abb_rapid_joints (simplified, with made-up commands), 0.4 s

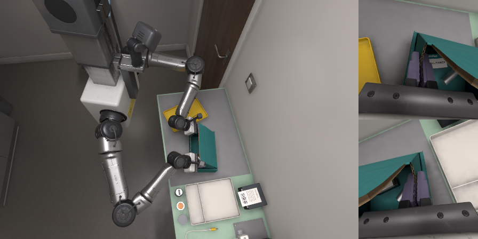R joints 54 68 -61 130 -149 63 64, 521 -293 154, 81 9 -58, 10 -100 -3, 3. L joints 95 -1 -106 107 -137 100 121, 494 -85 152, 80 13 -59, 18 -98 4, 3. Torso joints 484. Base. Camera 370 -533 1220, 0 42 -91, 99 13 6
T_ROB_R: MoveAbsJ [54.2,67.6,-61.2,130.1,-148.8,63.2,63.6], v10, fine, tool0;
T_ROB_R: g_MoveTo 3.0;
T_ROB_L: MoveAbsJ [95.1,-0.5,-105.9,106.8,-137.4,99.7,121.5], v10, fine, tool0;
T_ROB_L: g_MoveTo 3.0;
Set_torso [483.7];
Set_base [0.0,0.0,0.0];

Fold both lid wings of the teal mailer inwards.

T_ROB_R: MoveAbsJ [50.5,68.8,-61.8,131.4,-154.2,60.4,67.0], v60, fine, tool0;
T_ROB_R: g_MoveTo 4.2;
T_ROB_L: MoveAbsJ [97.6,-3.0,-111.6,107.8,-136.6,97.6,127.7], v60, fine, tool0;
T_ROB_L: g_MoveTo 4.2;
Set_torso [482.7];
Set_base [0.0,0.1,0.0];
